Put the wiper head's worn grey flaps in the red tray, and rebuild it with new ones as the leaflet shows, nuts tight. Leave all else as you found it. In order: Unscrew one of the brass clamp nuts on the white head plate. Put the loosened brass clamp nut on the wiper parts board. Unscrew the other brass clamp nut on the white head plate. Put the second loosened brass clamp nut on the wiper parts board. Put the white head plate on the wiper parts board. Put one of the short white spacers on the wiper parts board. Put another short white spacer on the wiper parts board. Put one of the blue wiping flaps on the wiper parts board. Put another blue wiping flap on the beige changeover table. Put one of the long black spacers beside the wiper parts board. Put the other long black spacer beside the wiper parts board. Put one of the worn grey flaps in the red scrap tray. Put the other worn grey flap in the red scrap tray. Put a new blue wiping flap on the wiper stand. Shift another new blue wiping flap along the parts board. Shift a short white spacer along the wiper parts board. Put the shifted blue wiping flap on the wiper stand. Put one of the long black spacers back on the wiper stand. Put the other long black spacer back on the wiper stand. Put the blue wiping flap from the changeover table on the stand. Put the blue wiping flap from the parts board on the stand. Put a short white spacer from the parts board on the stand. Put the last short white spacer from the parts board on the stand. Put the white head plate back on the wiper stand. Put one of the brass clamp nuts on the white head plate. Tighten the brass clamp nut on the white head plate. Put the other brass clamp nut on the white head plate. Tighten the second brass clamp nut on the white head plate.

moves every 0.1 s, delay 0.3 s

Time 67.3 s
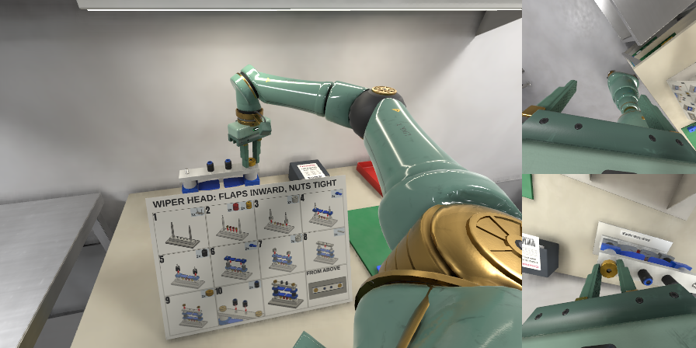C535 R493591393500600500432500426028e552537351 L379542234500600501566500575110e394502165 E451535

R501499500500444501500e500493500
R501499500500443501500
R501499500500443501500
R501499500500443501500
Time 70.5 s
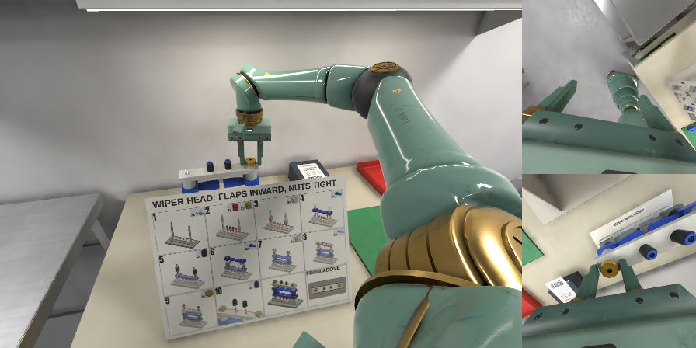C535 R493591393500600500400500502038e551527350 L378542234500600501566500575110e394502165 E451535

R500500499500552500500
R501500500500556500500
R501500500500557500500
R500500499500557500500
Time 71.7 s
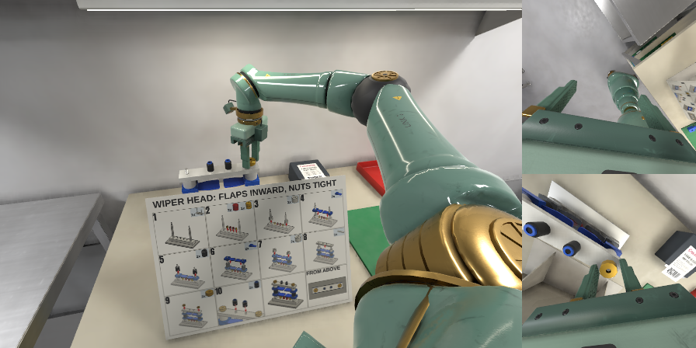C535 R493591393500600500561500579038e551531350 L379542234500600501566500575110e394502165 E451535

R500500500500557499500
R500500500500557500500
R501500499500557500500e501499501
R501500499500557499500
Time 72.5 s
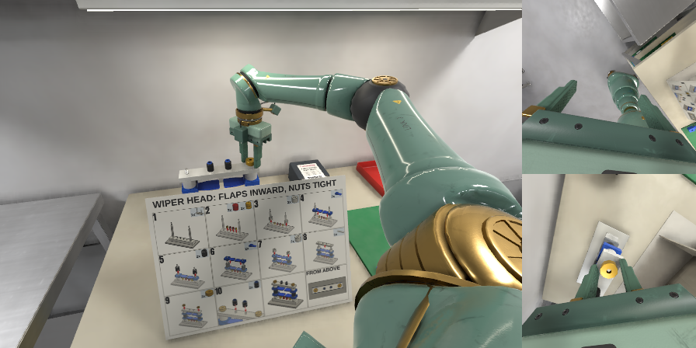C535 R493591393500600500561500421038e552533350 L379542234500600501566500575110e394502165 E451535

R501499500500557499500
R500499500500557499500
R500500499500555500500
R500500499500547500500
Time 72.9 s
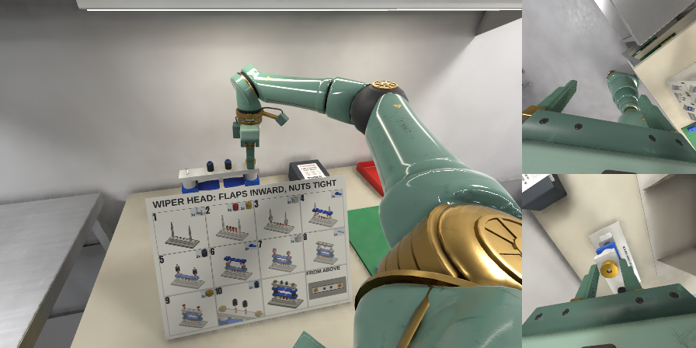C535 R494591393500600500491500400038e552535351 L379542234500600501566500575110e394502165 E451535

R501500500500536500500
R500499500500520500500
R500499499500507500500
hold
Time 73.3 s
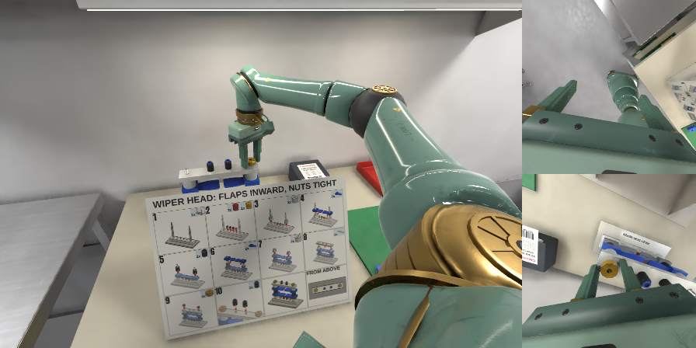C535 R493591393500600500425500434038e552537351 L378542234500600501566500575110e394502165 E451535

hold
R501500500500500500462
hold
hold
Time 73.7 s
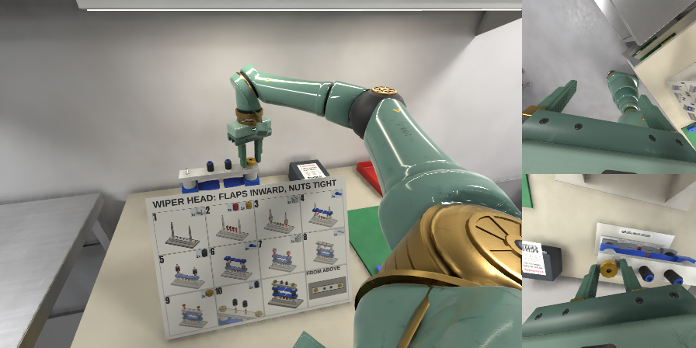C535 R493591393500600500418500443038e552537351 L379542234500600501566500575110e394502165 E451535

hold
R500500500500497500500
R500500500500485500500
R501499500500471500500
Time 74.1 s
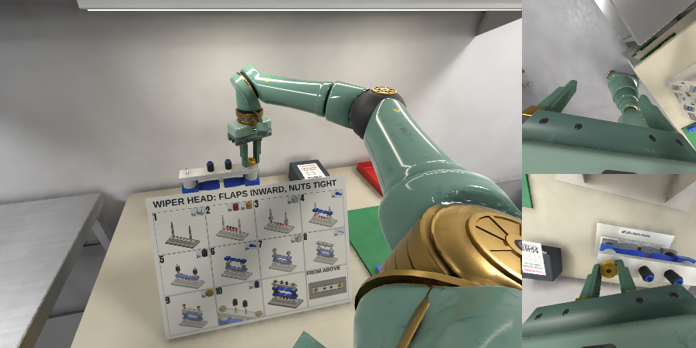C535 R493591393500600500418500443028e552537351 L379542234500600501566500575110e394502165 E451535

R501499500500458500500
R501500500500449501500
R500499500500444501500e499493500
R500499500500443500500
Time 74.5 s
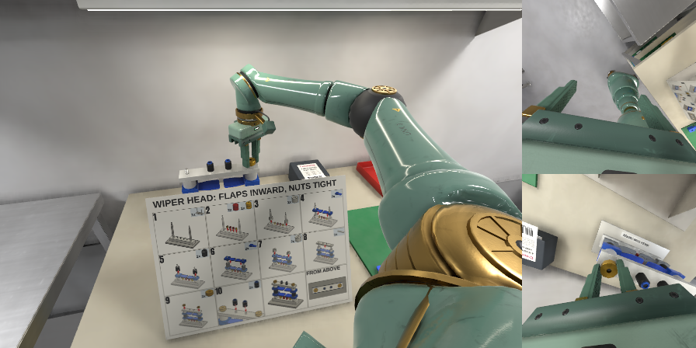C535 R493591393500600500439500421028e552537351 L379542234500600501566500575110e394502165 E451535

R500499500500443500500
R501499500500443501500
R501499500500443501500
R501499500500444501500
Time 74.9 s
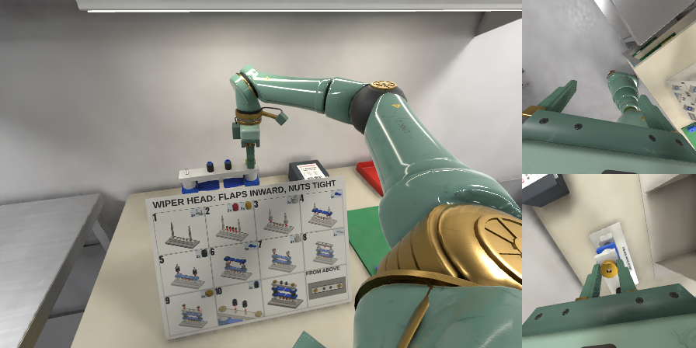C535 R493591393500600500528500404028e551535351 L378542234500600501566500575110e393503165 E451535

R500499500500444501500
R500499500500443501500
R501499500500443501500
R501499500500443501500
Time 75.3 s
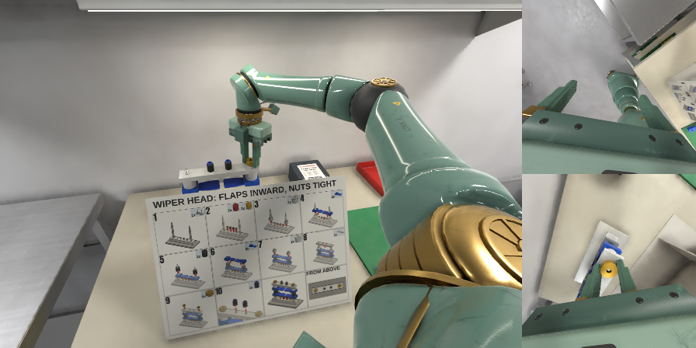C535 R493591393500600500586500449028e552534351 L378542234500600501566500575110e394503165 E451535

R501499500500443501500
R501499500500443501500e500494499 Le500500501
R501499500500443501500
R501499500500444501500
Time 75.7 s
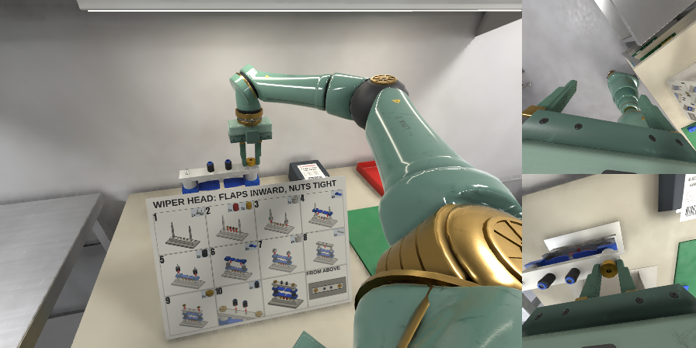C535 R493591393501600500595499532028e551533350 L378542234500600501566500575110e394503165 E451535

R501499500500443501500
R501499500500443501500
R501499500499443501500
R501499500499444501500
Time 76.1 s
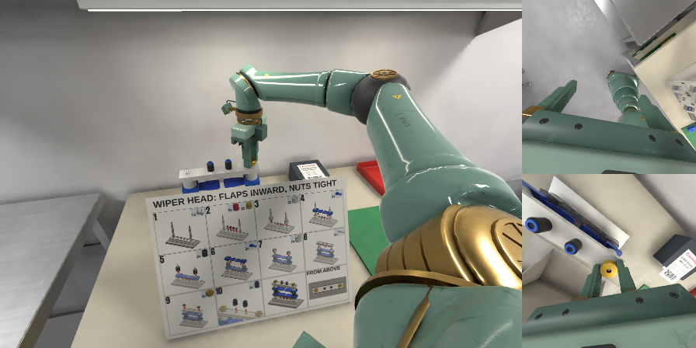C535 R493591393501600500528499596028e551530350 L379542234500600501566500575110e394502165 E451535

R501499500500443501500
R501499500500443500500
R501499500500443500500
R501499500500445501500
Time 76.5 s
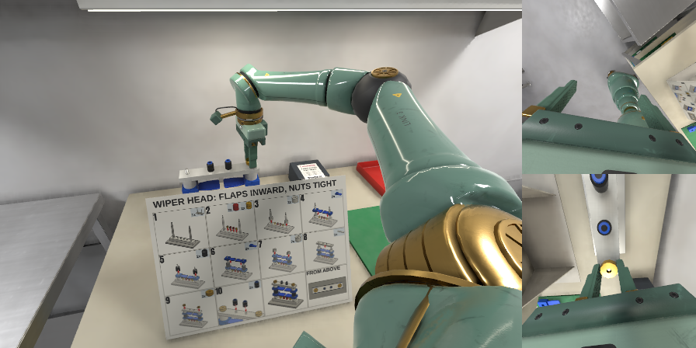C535 R493591393500600500446500584028e551529350 L379542234500600501566500575110e394502165 E451535

R501499500500453500500e498493499
R501499500500464500500
R501500500500479500500
R501500500500493500515
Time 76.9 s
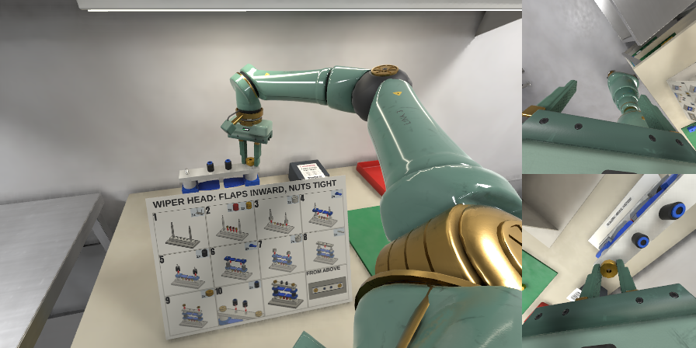C535 R493591393500600500404500528028e551529350 L378542234500600501566500575110e394502165 E451535

R501500500500499500510
hold
R500499500
R500499500500503500500
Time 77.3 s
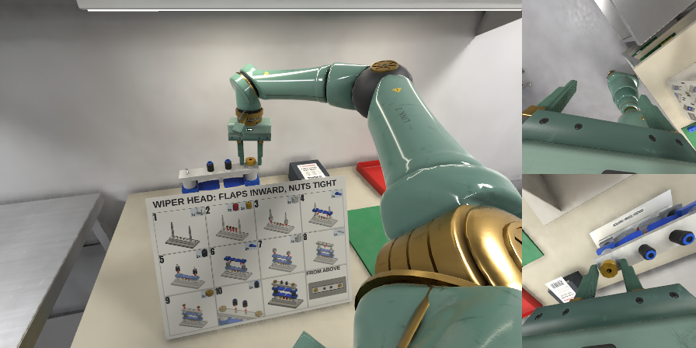C535 R493591393500600500400500502043e550527350 L378542234500600501566500575110e394502165 E451535

R500499499500514500500
R500500499500528500500
R501500500500543500500
R501499500500552500500
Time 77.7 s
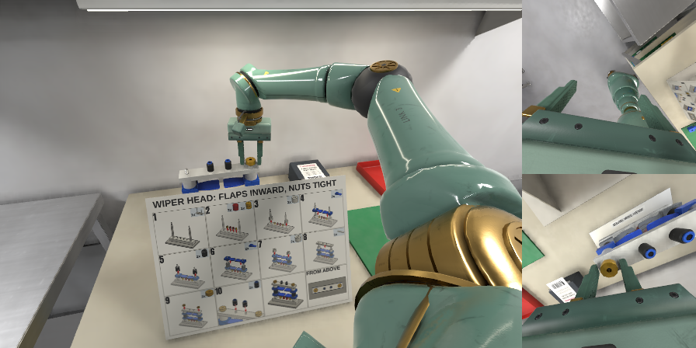C535 R493591393500600500401500511038e550527350 L378542234500600501566500575110e394502165 E451535

R500499500500556500500
R500500499500557500500
R500500499500557500500
R500499500500557500500
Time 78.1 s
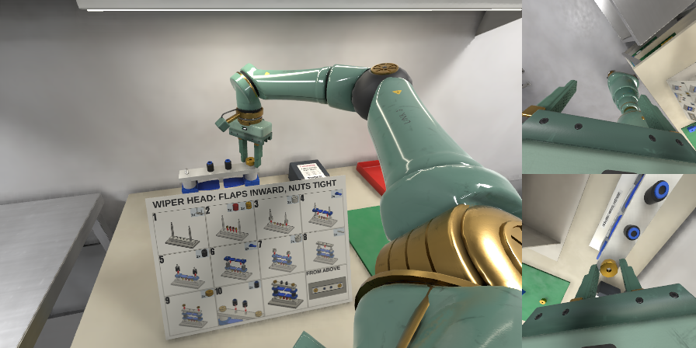C535 R493591393500600500425500567038e551528350 L378542234500600501566500575110e394502165 E451535

R500499500500557500500
R500500499500556500500
R501500499500556500500
R501499500500557500500
